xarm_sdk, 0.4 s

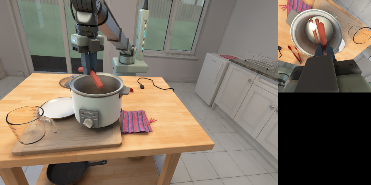R 1010 -349 1140, 0 0 -100, 54 -84 0, 16. Camera 1542 -333 1343, -83 29 -48, 27 96 11
arm.set_servo_cartesian([1009.8, -349.4, 1139.5, 179.9, -0.3, 32.9])
arm.set_gripper_position(142)

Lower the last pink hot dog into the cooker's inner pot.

arm.set_servo_cartesian([1010.3, -348.7, 1132.5, 179.9, -0.3, 32.9])
arm.set_gripper_position(131)
